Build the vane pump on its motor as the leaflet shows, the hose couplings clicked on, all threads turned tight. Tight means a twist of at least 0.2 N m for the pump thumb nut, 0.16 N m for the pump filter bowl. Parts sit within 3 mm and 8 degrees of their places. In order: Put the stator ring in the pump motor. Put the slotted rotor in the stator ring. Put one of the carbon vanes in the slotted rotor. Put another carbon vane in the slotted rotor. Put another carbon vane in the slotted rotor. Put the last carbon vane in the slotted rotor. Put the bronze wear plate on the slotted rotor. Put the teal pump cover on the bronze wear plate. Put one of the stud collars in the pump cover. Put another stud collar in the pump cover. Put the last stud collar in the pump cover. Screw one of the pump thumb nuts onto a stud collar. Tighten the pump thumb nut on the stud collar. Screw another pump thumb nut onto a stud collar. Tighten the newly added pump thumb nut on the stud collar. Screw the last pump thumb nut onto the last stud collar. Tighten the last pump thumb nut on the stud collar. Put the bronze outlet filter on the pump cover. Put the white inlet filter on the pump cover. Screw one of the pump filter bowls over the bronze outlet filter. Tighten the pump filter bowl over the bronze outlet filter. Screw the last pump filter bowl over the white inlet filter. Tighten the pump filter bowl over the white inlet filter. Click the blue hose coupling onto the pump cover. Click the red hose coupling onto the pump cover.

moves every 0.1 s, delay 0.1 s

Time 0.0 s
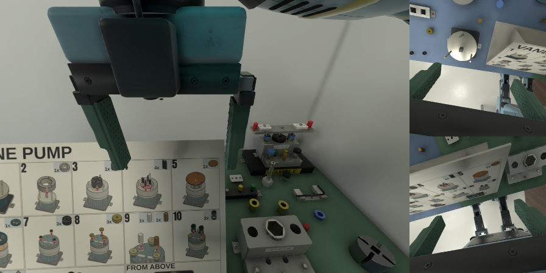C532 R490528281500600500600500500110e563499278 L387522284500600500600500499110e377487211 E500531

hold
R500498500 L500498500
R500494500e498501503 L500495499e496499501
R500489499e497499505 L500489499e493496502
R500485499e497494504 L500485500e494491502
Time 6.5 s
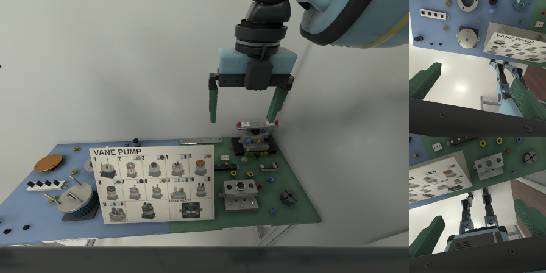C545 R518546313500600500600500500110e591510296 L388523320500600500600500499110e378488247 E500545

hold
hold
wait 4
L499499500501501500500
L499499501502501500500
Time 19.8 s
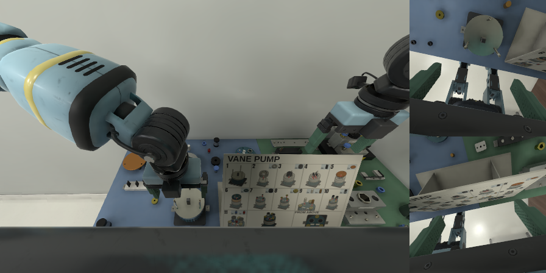C546 R580574309500600500600500501110e637537260 L482600289499600500600501499110e414510301 E500546

hold
L500500500
hold
L499501503500500500460
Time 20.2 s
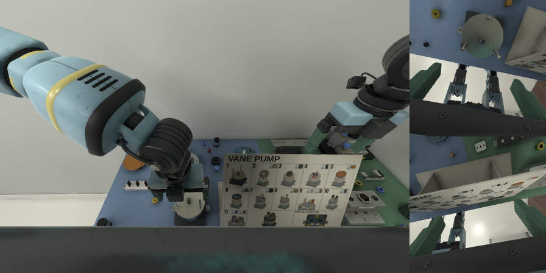C546 R580574309500600500600500501110e637537260 L483602290500600500600500499110e415510301 E500546

L495505516500500500460
L491509530500500500460
L487513542500499500460
L485516548500500500472e487516503
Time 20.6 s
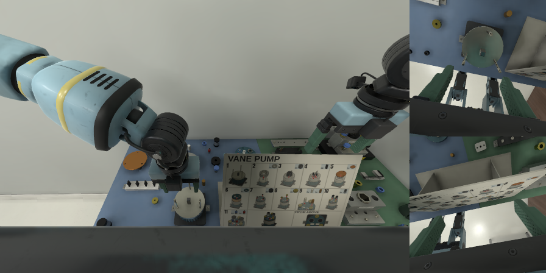C546 R579574309500600500600500501110e637537260 L480606301500600500600500499060e411515302 E500546

L485517550e490516503
L486518550e493518504
L486519549e496519504
L486522547e500521506
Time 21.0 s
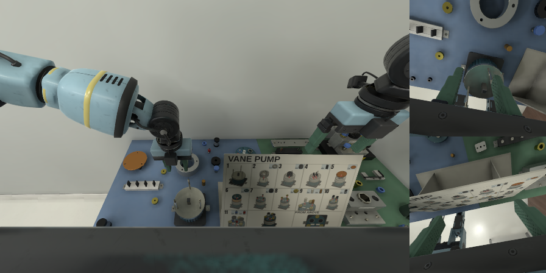C546 R580574309500600500600500501110e637537260 L474614323500600499600500499046e407523304 E500546

L486524547
L487528545
L488534541501499500500
L490538534
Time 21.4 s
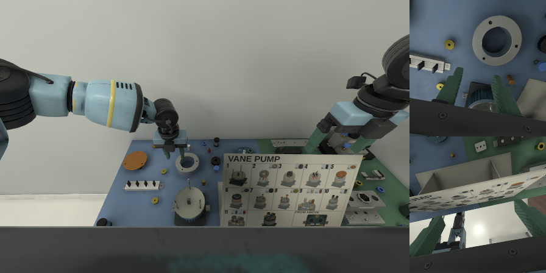C546 R579574309500600500600500501110e637537260 L469624340500600499600500499046e408532306 E500546

L494539522
L498536510
L500522503
R500500500 L501507501
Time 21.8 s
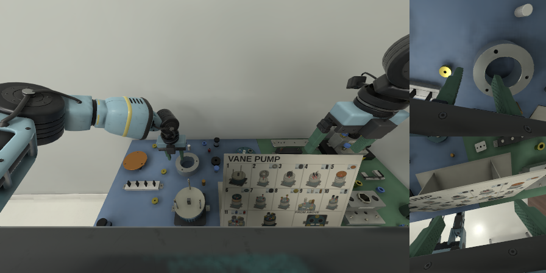C546 R579574309500600500600500501110e637537260 L466640348500600499600500499046e412545309 E500546

hold
hold
L502506499
L503512498e507504502
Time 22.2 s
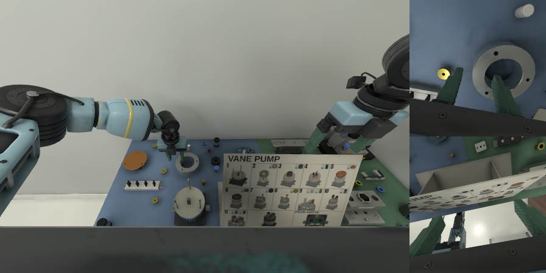C546 R579574309500600500600500501110e637537260 L467642349500600500600500499046e413547309 E500546

L502522499
L500527501
L499522499
L500510500
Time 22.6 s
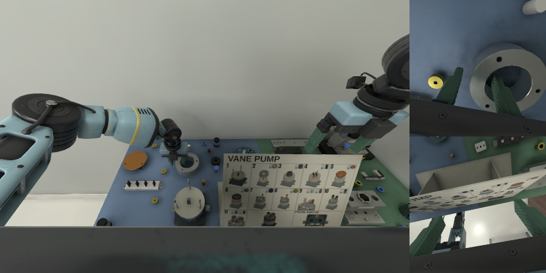C546 R579574309500600500600500501110e637537260 L467651348500600500600500499046e416551310 E500546

hold
hold
L500500500500500501460
L499500500500500501460
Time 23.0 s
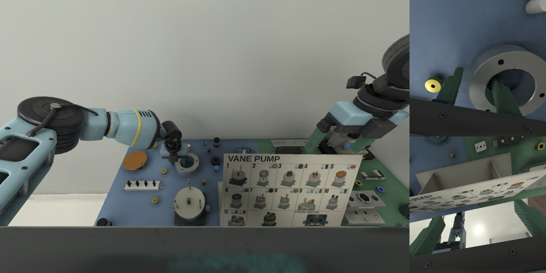C546 R579574309500600500600500501110e637537260 L467652348500600500600500499046e417553310 E500546

L500500500500500500460
L500500500500500500468
hold
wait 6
L500485500500502500500
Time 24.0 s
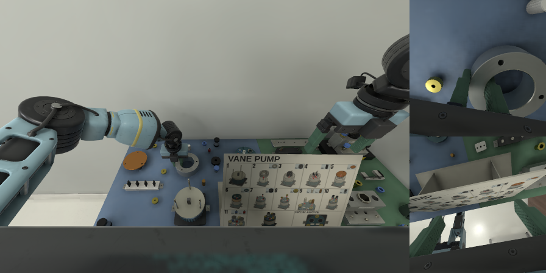C546 R579574309500600500600500501110e637537260 L467652348499600500600501499023e417553310 E500546

L500469499500503499500
L503454499501506498500
L503447493500510499500
L504447488500511499500e487465494
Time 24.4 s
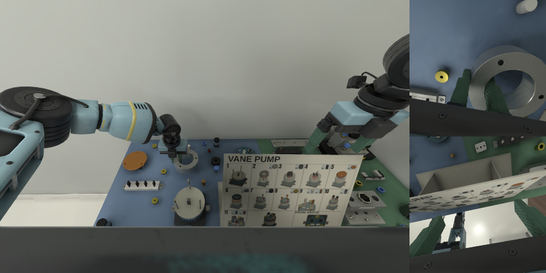C546 R579574309500600500600500501110e637536260 L467639347499600500600501492023e412542308 E500546

L504449484500511499500e487466493
L505453479500511499500e487470491
L506455475500511499500e487472490
L507458470500511499500e488473489
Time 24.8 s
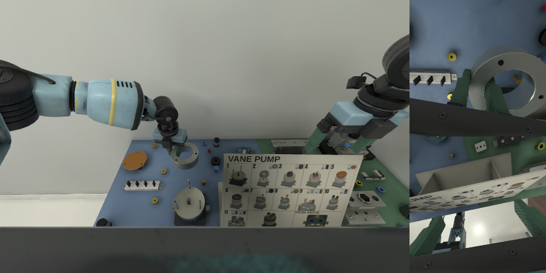C546 R579574309500600500600500501110e637536260 L468618339499600500597501475023e407528305 E500546

L508464464499512499500e489477489
L509470459499512499500e491479490
L510478456499511499500e494483491
L510493453499511499500e497491495
